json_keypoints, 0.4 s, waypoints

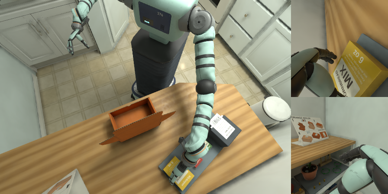R 403 -321 991, 36 65 -67, 93 -27 24, 81, tips 13 -10 103, 18 89 104, 3 90 105. L 672 486 882, 11 30 -95, -97 25 -4, 81, tips 12 20 98, 18 -98 99, 3 -98 101. Base. Camera 701 310 1662, -33 -20 -92, -52 85 0
{"right": {"points": [360.1, -398.7, 1071.8, 356.1, -307.1, 979.5, 450.0, -334.2, 1003.4], "thumb": [12.6, -10.4, 103.3], "index": [17.8, 89.0, 104.3], "middle": [3.4, 89.6, 105.3]}, "left": {"points": [658.9, 450.1, 995.6, 623.6, 498.7, 880.2, 721.1, 473.9, 883.8], "thumb": [12.5, 20.3, 97.9], "index": [17.7, -98.4, 98.7], "middle": [3.3, -97.7, 101.0]}, "base": [0.0, 0.0, 0.000]}

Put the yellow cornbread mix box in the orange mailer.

{"right": {"points": [360.1, -399.3, 1071.7, 356.0, -307.7, 979.4, 449.9, -334.8, 1003.3], "thumb": [12.6, -10.3, 103.3]}, "left": {"points": [658.8, 449.5, 976.2, 623.6, 498.3, 860.9, 721.0, 473.5, 864.5], "thumb": [12.6, 10.7, 103.7], "index": [17.4, -91.4, 103.3], "middle": [3.3, -92.4, 104.5]}, "base": [0.0, 0.1, 0.000]}
